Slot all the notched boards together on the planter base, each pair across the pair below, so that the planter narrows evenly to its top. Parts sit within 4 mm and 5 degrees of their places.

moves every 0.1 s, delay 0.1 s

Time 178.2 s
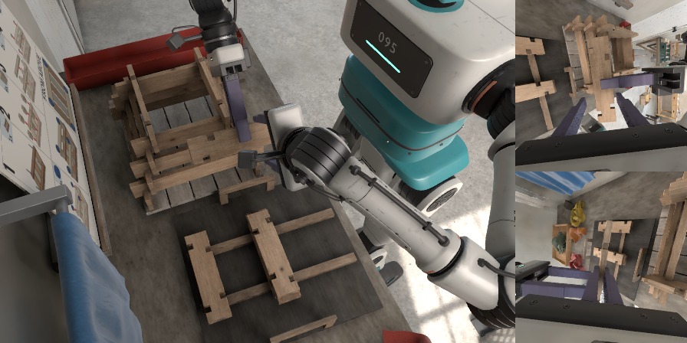C558 R493663371522573436476568569011e482606489 L504659367474572564473431567072e581634287

R482499524511499503500 L500522479490478494500
R477498529513499505500 L499529480489475493500
R474498533515499506500 L499529480490475492500e503489499
R472498536517500506500 L500529479491475491500e496489502
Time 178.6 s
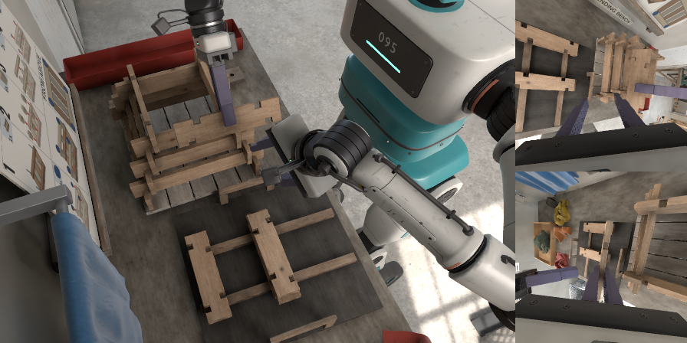C558 R484662382518584449472555579011e484602491 L504669358463583543445444562062e587630285

R472498537517500506500 L501528479491475490500e493492502
R471498537516499506500 L502529480492475489500e488494504
R471498538515499505500 L503528481493475489500
R471499537514499505500 L503527481495475488500
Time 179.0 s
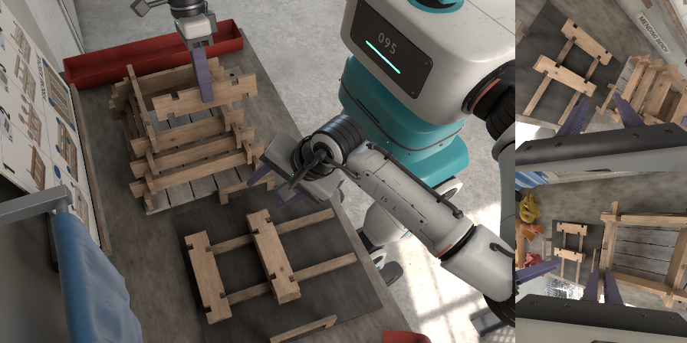C558 R471661400510596472467530590011e486597491 L504683348466593516416463538062e582627287

R471500537513499505500e503494500 L504528481496475488500
R471500536512499505500e503495501 L504529482497475488500
R472501535510499504500e502498503 L505528482498474487500
R473501534509500503500 L505527483499475487500
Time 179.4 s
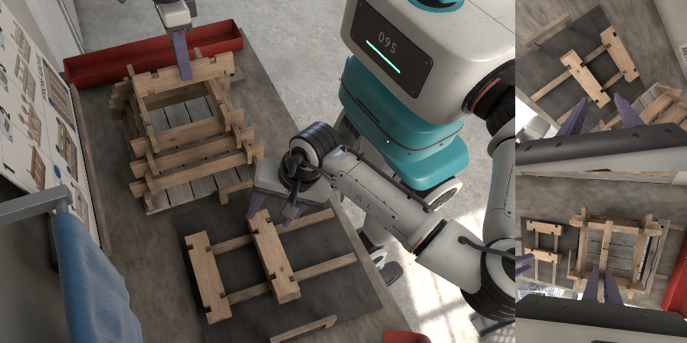C558 R460661414505599487465513593011e487596491 L506694341479598503403479509062e577627289

R475501531508500503500 L505526485500476488500
R480501525507499503500 L505525487501478489500
R485502519505499503500 L503522489502482491500
R491504512503500502500 L502519494502489495500
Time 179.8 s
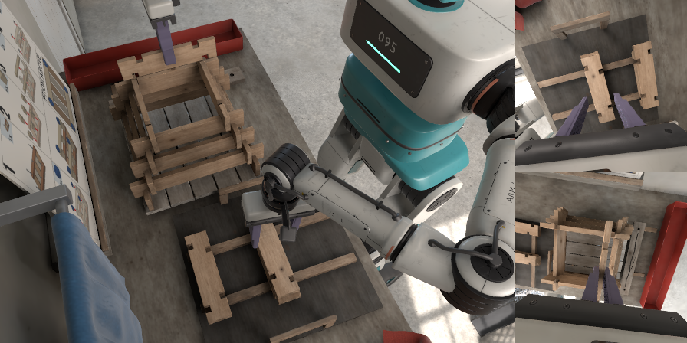C558 R449662427501600499463501593011e487597493 L508706335498600500404498471062e571633292

R496506506 L501516497500495498500
L500509498
L500503500500499500500
R500500499
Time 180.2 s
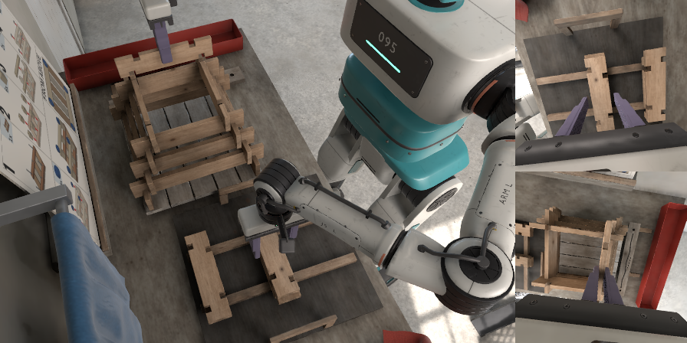C558 R448663429500600500464500593011e487598493 L508710334500600500406500467062e570635293

hold
R500500500
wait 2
R500502500 L500502500500501500500
R499506500501499500500 L500505500
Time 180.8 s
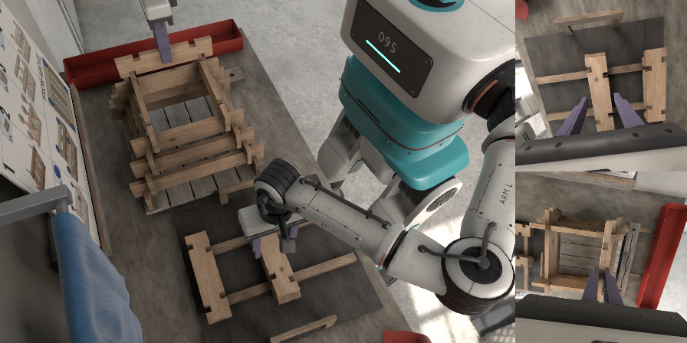C558 R448664429500600500464500593011e487598493 L508710334500600500406500466062e570635293

R499509500 L500508500
R499511499 L500509500
R500512500e497509502 L500509500
R500512500e497511504 L500508500
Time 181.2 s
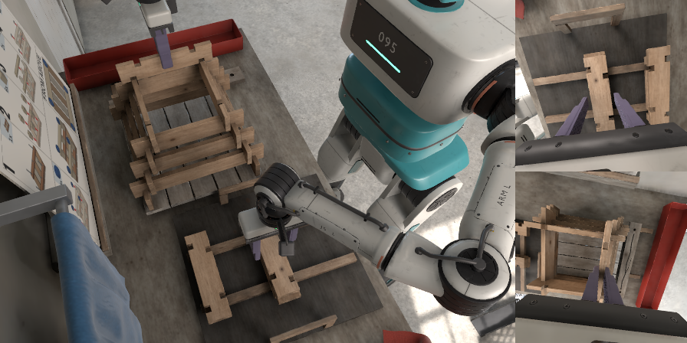C558 R448668429500600501463499593011e486599493 L508714334500600500406500467062e570636293

R500511500 L500506500
R500510500 L500504500
L501503500
hold
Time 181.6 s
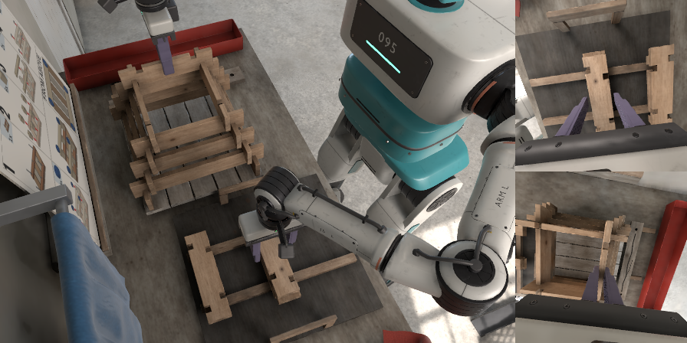C558 R448672429500600501463499593011e485602494 L508716334500600500406500467062e570638293

R500503500
hold
R500503500500500500523 L499500500500500500460
L499500500500500500460
L500500500500501500460
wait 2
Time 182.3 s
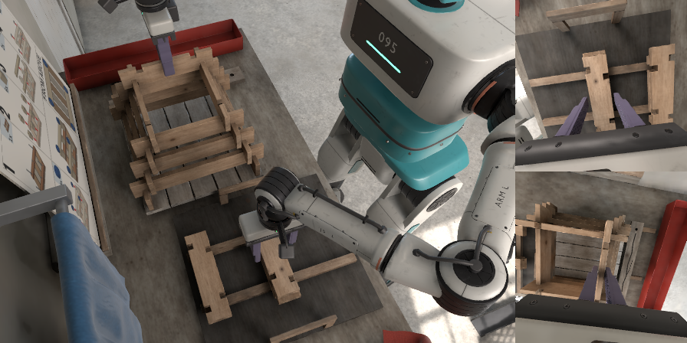C558 R448672429500600501463499593028e485602493 L508716334500600500405500468062e570638293

L500499500500499500460
R500498500 L498498500500499500490
R500495500 L492493498500500500490
R500491500 L484488494500501500490
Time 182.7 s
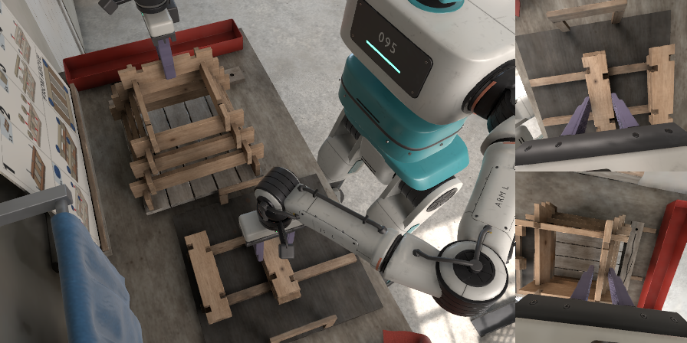C558 R448672429500600501463499593034e485602494 L508716334500600500406500467049e570638293

R500486500 L469491489e483494511
R500484500 L458499485500500501500e477497516
R500484500 L465513488
R500485500 L480524493
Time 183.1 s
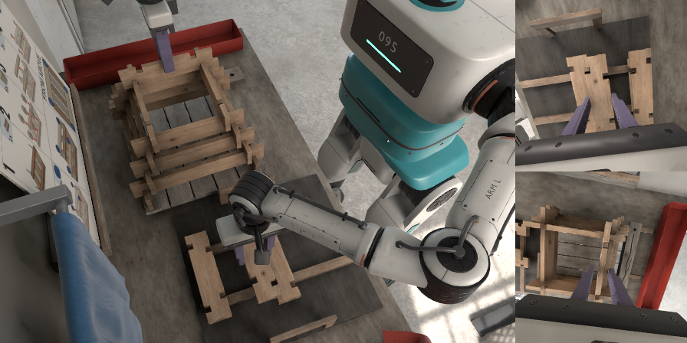C558 R448667429500600500463500593034e486600493 L496713329501600501405501468049e563636298

R500486499 L493523497
R500490500 L499516499500500501513
R500495500 L500508500
hold
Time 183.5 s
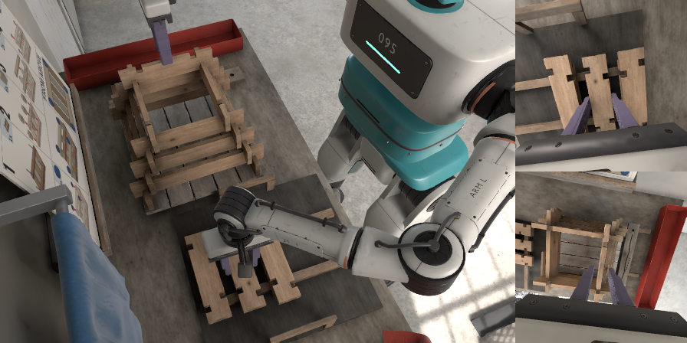C558 R448661429500600501463499593034e486599493 L491722328500600500405500468049e560641301

hold
hold
hold
L500498500
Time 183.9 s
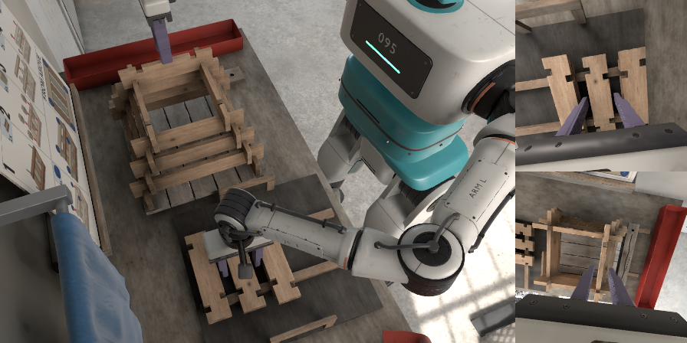C558 R448661429500600501463499593034e486599493 L491722328500600500405500468062e560641301

L500488500
L501476502
L510471510
L520474519
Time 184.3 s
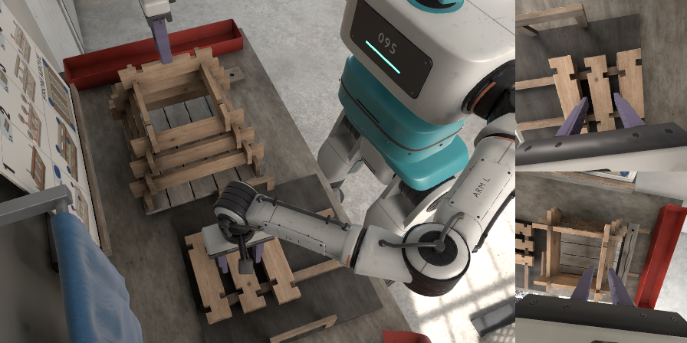C558 R448661429500600501463499593034e486599493 L491716328499600500405499468062e561639300

L529486527e509488492
L532498530e509495493
L525506523
L514510513
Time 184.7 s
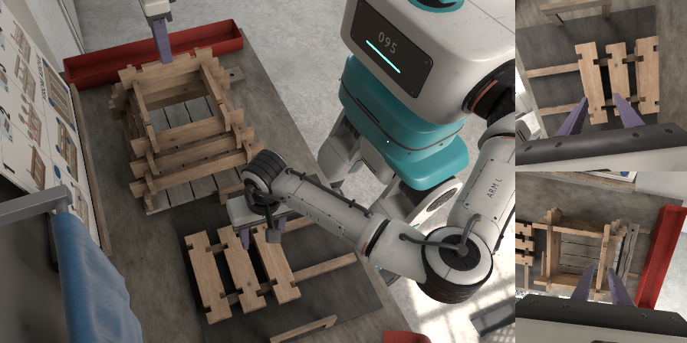C558 R448661429500600501463499593034e486599493 L504711340499600500405499468062e565634296

L506508505
L501503501500500499500
hold
hold
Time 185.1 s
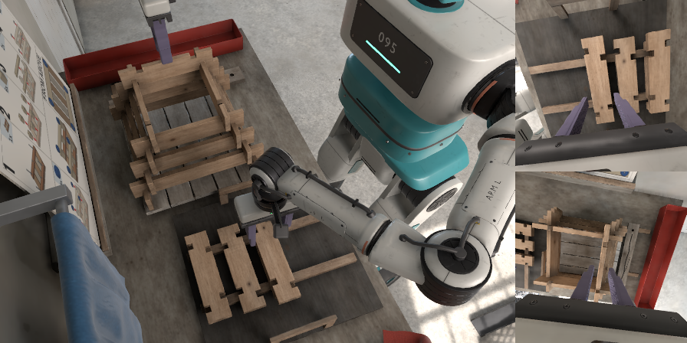C558 R448661429500600501463499593034e486599493 L506713342500600500405500468062e565636296

L500500500
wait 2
L500507500500499500500
L499513500
L499515500
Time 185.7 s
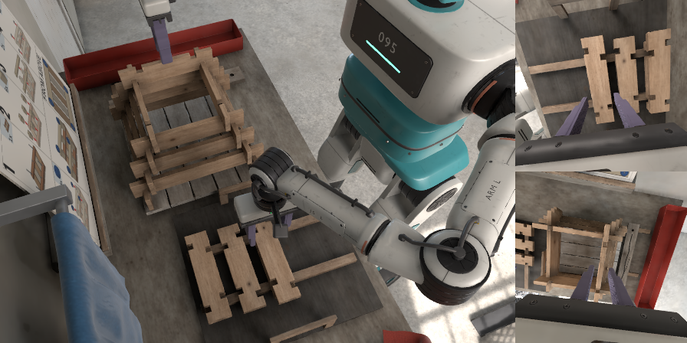C558 R448661429500600501463499593034e486599493 L506715342500600500406500467062e565638297

L500512500500500500460
L500507500500500500460
L500502500500500500460
hold
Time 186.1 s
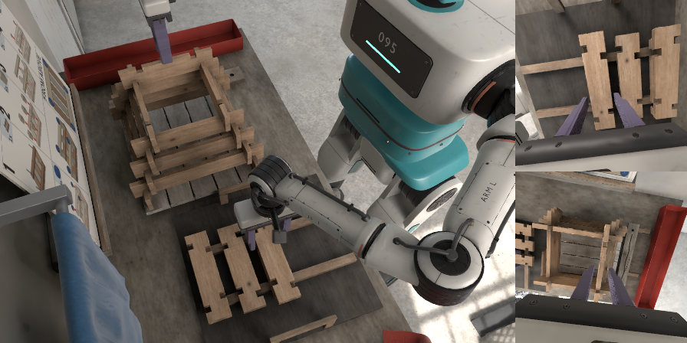C558 R448661429500600501463499593034e486599493 L506719342500600500406500467062e565639297

hold
L500500500500500500490
R501500499 L500498500500500500490
R504499496498500499500 L500490500500500500490
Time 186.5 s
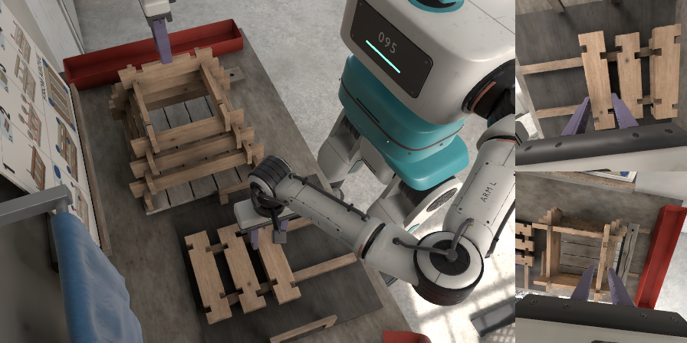C558 R448661429500600501463499593034e486599493 L506719342500600500406500467049e565639297

R507498492496501498500 L500479500
R511497487494501498500 L499466501500502501500
R515497483493500497500 L499457503499505502500e502477497
R518496480492500496500 L498460507498513506500e502477498
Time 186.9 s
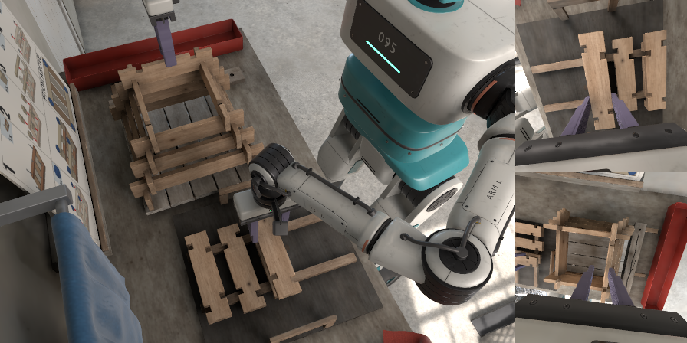C558 R453660423503600493464508593034e486599494 L505706342498600500405498470049e565633296

R520495476490501496500 L496468512498521510500
R523495474489501496500 L495473515499525512500
R525494472488500496500 L495474516500525513500
R525493471488500495500e502501504 L496475516501525513500
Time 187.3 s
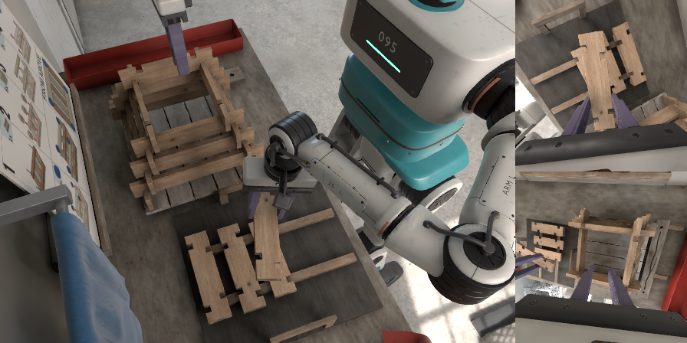C558 R461658414508597479465522591034e487600495 L504694347483599500401483500049e568628294

R525493471488501495500 L496474517502525512500
R525493471488501495500 L496473517503525512500
R525493471488501495500 L497474518504525512500
R524493471488501495500 L498474519506525511500
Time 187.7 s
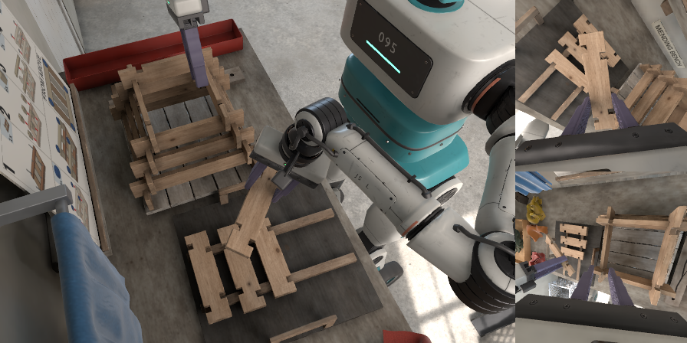C558 R472655401514592462468540586034e487601497 L502683355467594513413465535049e573626291

R525492471487500495500 L498474519507525510500e513501494
R524493472487500496500 L498473519508525510500
R523493474488501496500 L499473519509525510500
R521494476490501496500 L500473519510525509500
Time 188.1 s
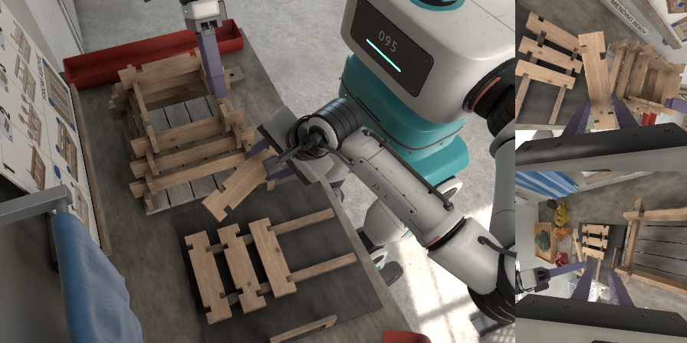C558 R482652388519582446472557577034e486603497 L501671363462585536438448559049e579627288

R518494479491500497500 L500473519510525508500
R514495483492500497500 L501476518509523506500
R512496487493500497500 L501480515508519505500
R508497490495500498500 L501485511507514503500
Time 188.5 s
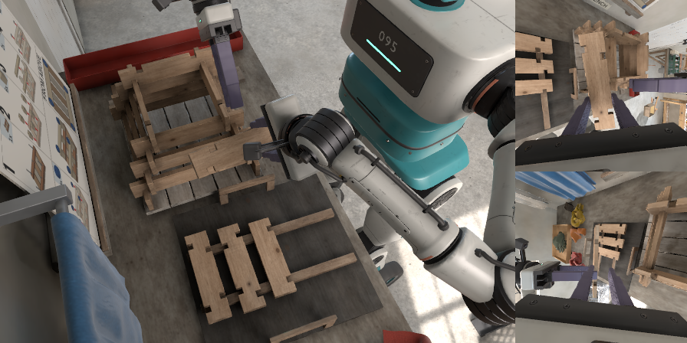C558 R490650380523574436476568570034e485605497 L502660371471575560467434567049e579632288

R506498493497500499500 L501490507505509502500
L501495503502504501500
hold
R500500500
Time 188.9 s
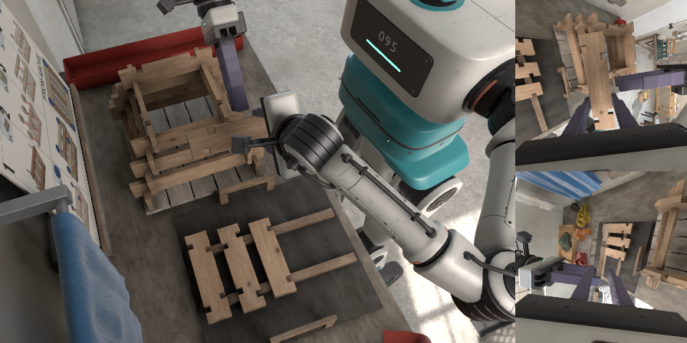C558 R492649377524571434477571567034e485606497 L502656374477571567477429567049e577634289

hold
R501501499
R503509492e499496493
R505517484 Le500497500
R506518481500501500500
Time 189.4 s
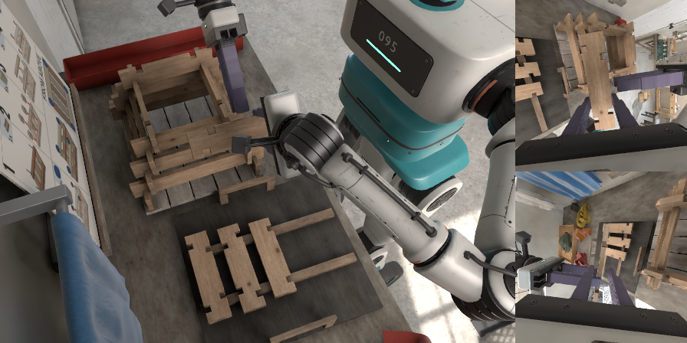C558 R492650376524571433477571567034e485605495 L502656374477571567477429567049e577634289

R506515484500501500466
R504509492
R501503498
hold
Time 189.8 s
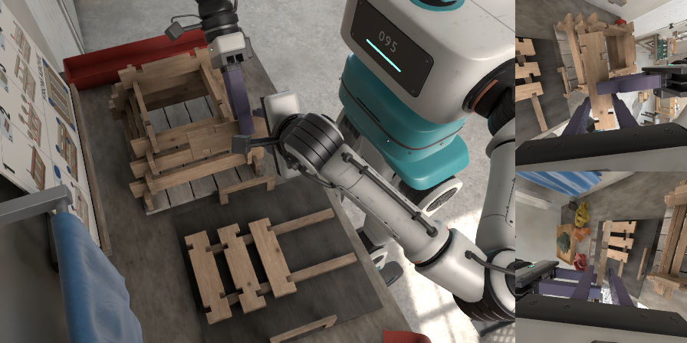C558 R495657369523571434477570567034e482604489 L502656374477571567477429567049e577634289

hold
hold
L500499500500500500523
hold
hold
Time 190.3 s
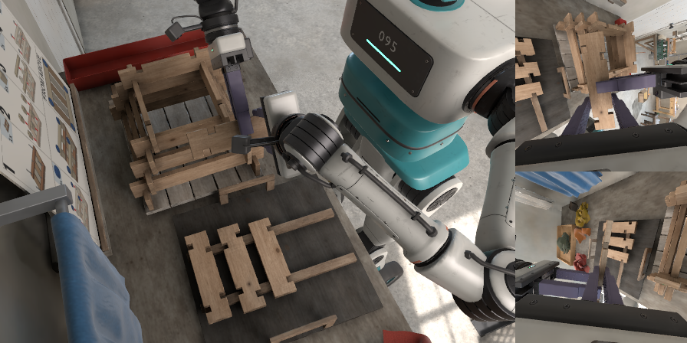C558 R495657369523571433477571567011e482604489 L502656374477571567477429567049e577634289

hold
hold
hold
L500500499
L501495495
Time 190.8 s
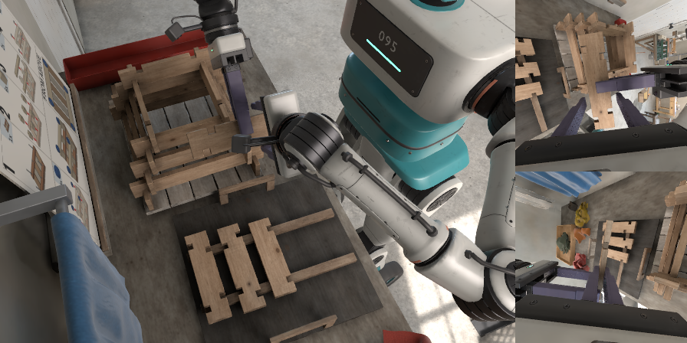C558 R495657370523571433477570567011e482604489 L502656374477571567477429567072e577633289

R499499500 L503491489500499500490
R497499502503500501500 L503492482498495499500
R494499505505500502500 L500497478495491498500
R490499507508500503500 L494512478492484496500
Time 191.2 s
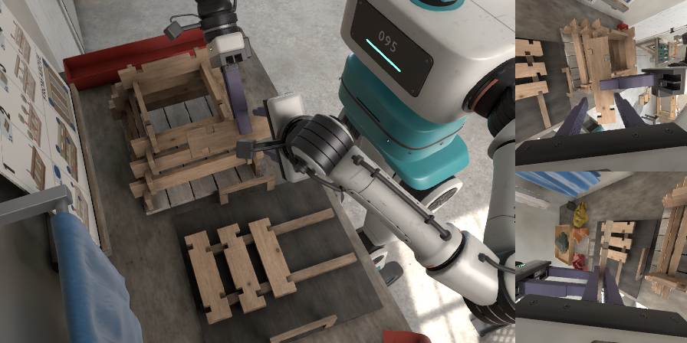C558 R493657371522574436476568570011e483603489 L503653366473573563471432567062e581631287

R487499510510499504500 L490527480490478495500
R484499512513499505500 L488534481490476493500e503490499
R482498514515499505500 L488534480490475492500e496489502
R480498515516500506500 L489533480490475491500
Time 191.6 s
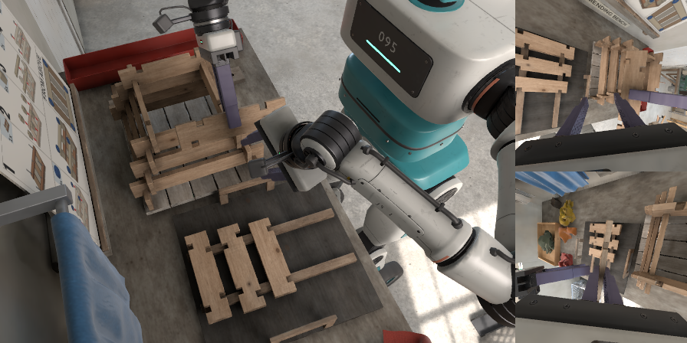C558 R488656375518584449472554579011e483599485 L499665359464583543446444562062e582628287

R479497516516500506500 L490533480491474491500
R477497518517499506500 L491534481493474490500
R475498519517499506500 L492534481494475489500
R472499521517499507500 L492534481494475488500
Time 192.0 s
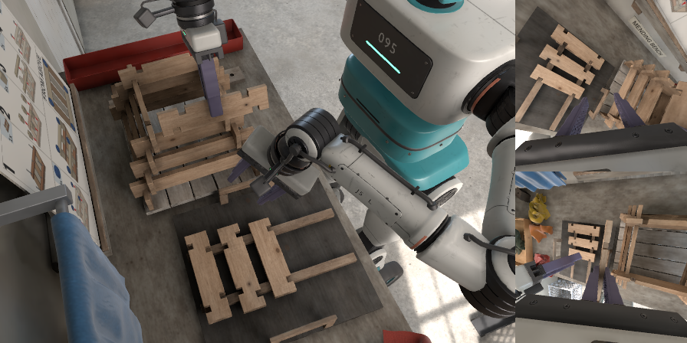C558 R477655383510596474467528590011e485592474 L494681349466593516415463538062e574626291

R470500523516499507500e504488482 L492533482495475488500
R470501522514499506500 L493533483497475488500
R473503519512499505500 L494532484498475488500
R480509514508500504500 L494532484499475488500
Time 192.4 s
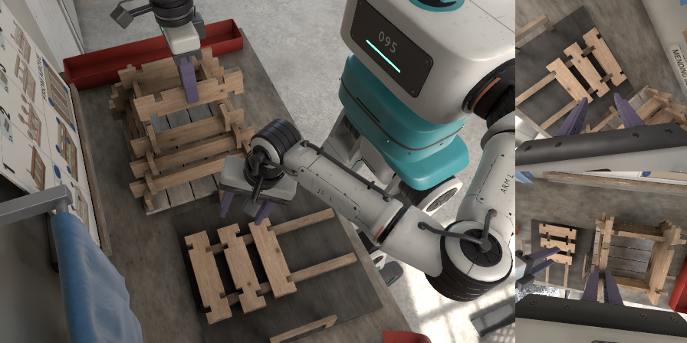C558 R464655393502600496464505593011e486589467 L491696342482598501402482504062e564629297

R488513509505500502500 L493532485500475488500
R495514504 L494529487501478490500
R499513501 L495526490502482492500
R500511500500500501500 L498521494501489495500
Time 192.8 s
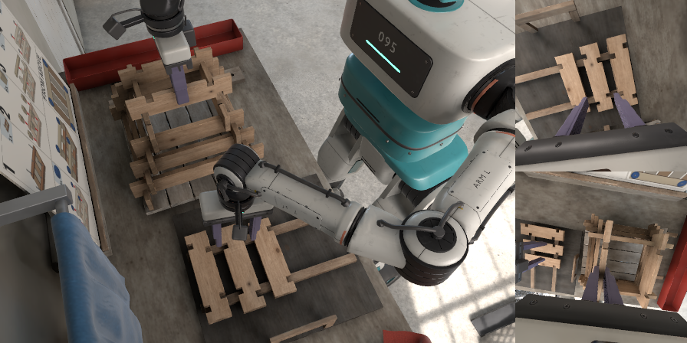C558 R461661395501600500464500593011e485590466 L488707336496600499403496474062e558633302

R500508500 L499516497500495498500e496504504
L499509499
R500501500
L500500500
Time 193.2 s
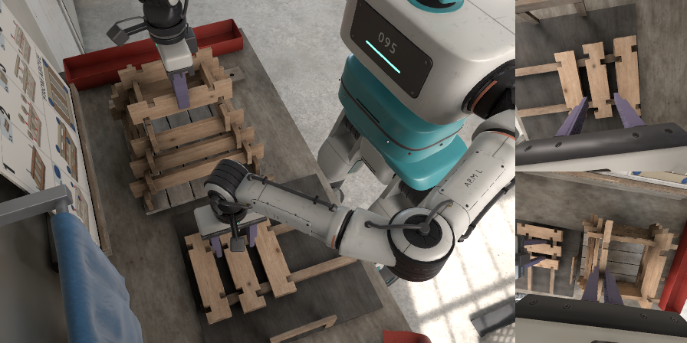C558 R461664395500600500464500593011e484591466 L488713335500600499406500467062e555636304

hold
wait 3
R501502500 L501504501
R501505500500499499500 L501508501501500500500
R501509500 L501511500
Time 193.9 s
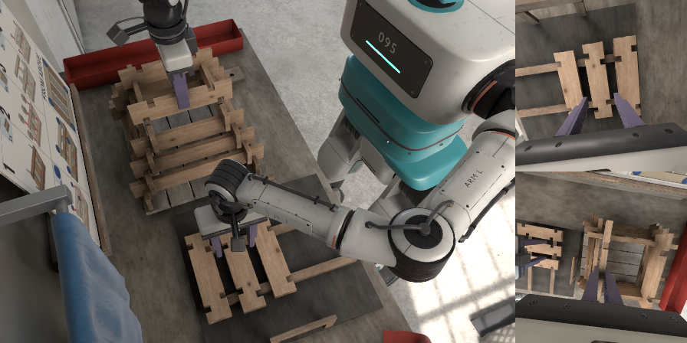C558 R461664395500600500464500593011e484591467 L488714335500600499406500467062e556636304

R500511499 L500512500
R500512500 L500513500
R500512500 L500513501
R500511500 L500510501
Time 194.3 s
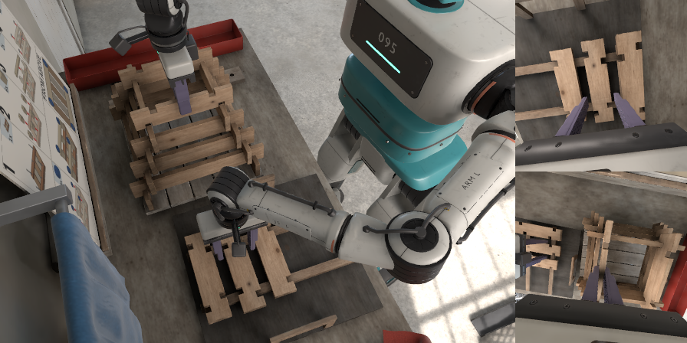C558 R461669395501600500463500593011e483594466 L488720335500600500406500467062e556640305

R500510500 L500507500
R500506500
L500501500
hold
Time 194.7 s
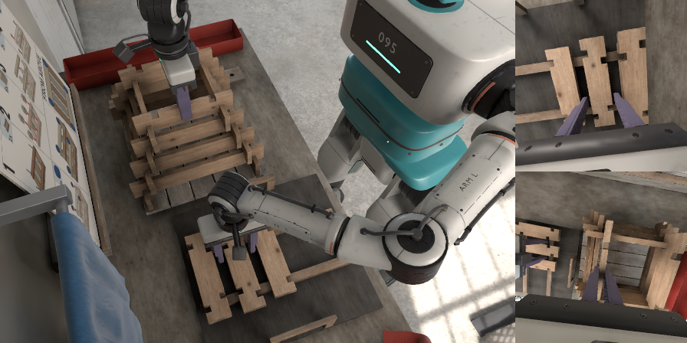C558 R461672395500600500463500593011e482595466 L488722336500600500406500467062e556641305

hold
R500502500500500500523 L500500500500500500460
L500500500500500500460
L500500500500500500460
L500500500500500500460
L500500500500500500490
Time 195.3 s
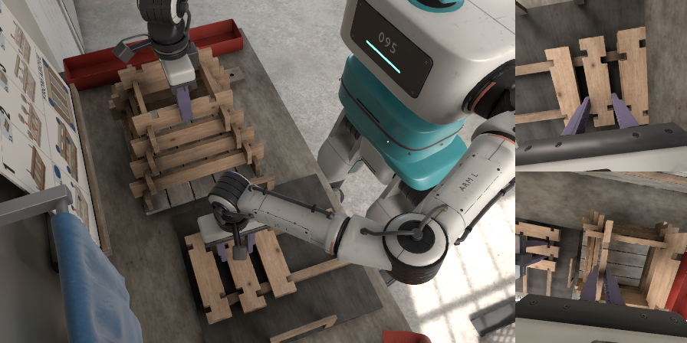C558 R461672395500600500463500593026e482595466 L488722336500600500406500467049e556641305

L500500500500500500490
R500497500 L500494500500500500490
R500492500 L500484500
R500487500e504492499 L500471500
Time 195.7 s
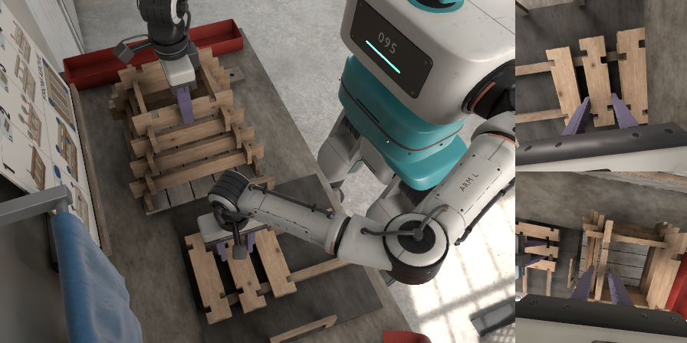C558 R461672395500600500463500593034e482595466 L488721336500600500406500467049e556641305

R500482500 L500460500
R501478500 L501456504499506502500
R502475499499500499500e502496500 L503460511498515507500e510478490
R507477496495501498500e504494507 L505466516498522511500e514481487
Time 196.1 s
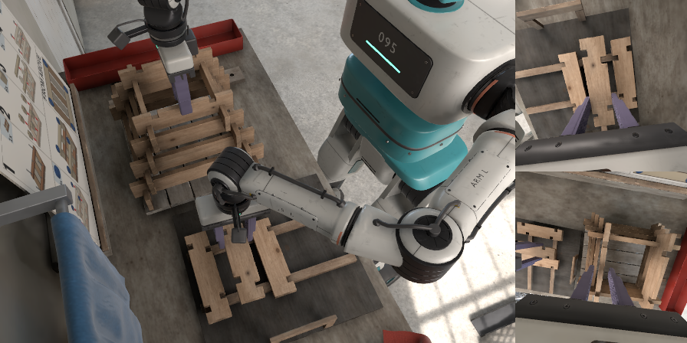C558 R461663395500600500463500593034e484591466 L488704337497600499404496474049e557633303

R515483492490501496500 L506470518499525512500e517486486
R521490488487501495500 L506473519500526512500
R522493487485501494500 L505474520501526512500
R522494487484501494500 L505473521503525512500
